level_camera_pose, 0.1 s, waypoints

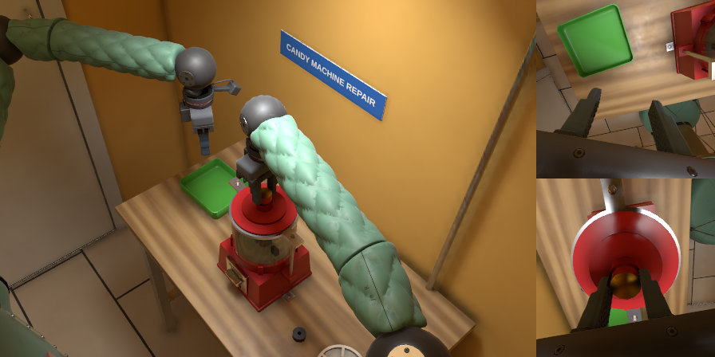R -3 824 736, 1 100 0, -73 0 -68, 33. L -151 838 918, 0 100 0, 20 0 -98, 58. Base. Camera 1121, 0 73 69, 100 -1 0
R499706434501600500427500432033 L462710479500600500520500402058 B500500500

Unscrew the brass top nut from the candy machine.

R499706434501600500487500401021
